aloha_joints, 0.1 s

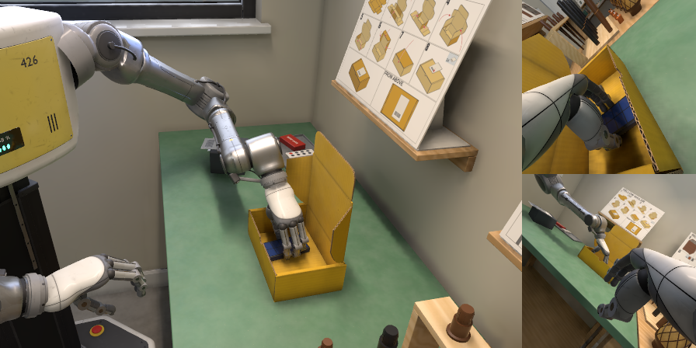R joints 6 55 -56 141 13 -26 21, 384 -63 901, 25 47 -85, 39 75 53, 45, tips 14 20 134, 25 81 136, 6 81 135, -12 81 131. L joints 12 58 -36 121 38 -50 11, 549 298 823, 13 7 -99, -76 64 -5, 54, tips 12 -12 134, 25 -82 136, 6 -82 136, -11 -77 131. Torso joints 751. Base. Camera 853 -452 1495, -38 77 -51, 89 46 3
[0.211, 1.019, -0.634, 2.105, 0.657, -0.871, 0.192, 0.52, 0.012, -0.012, 0.134, 0.025, -0.082, 0.136, 0.006, -0.082, 0.136, -0.011, -0.077, 0.131, 0.112, 0.958, -0.978, 2.465, 0.227, -0.453, 0.369, 0.43, 0.014, 0.020, 0.134, 0.025, 0.081, 0.136, 0.006, 0.081, 0.135, -0.012, 0.081, 0.131, 0.751, 0.000, 0.000, 0.000]

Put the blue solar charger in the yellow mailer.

[0.212, 1.020, -0.635, 2.105, 0.660, -0.872, 0.192, 0.52, 0.012, -0.012, 0.134, 0.025, -0.081, 0.136, 0.006, -0.083, 0.136, -0.011, -0.079, 0.131, 0.112, 0.958, -0.978, 2.465, 0.227, -0.453, 0.369, 0.43, 0.013, 0.020, 0.134, 0.025, 0.081, 0.135, 0.006, 0.081, 0.135, -0.012, 0.081, 0.131, 0.751, 0.000, 0.000, 0.000]
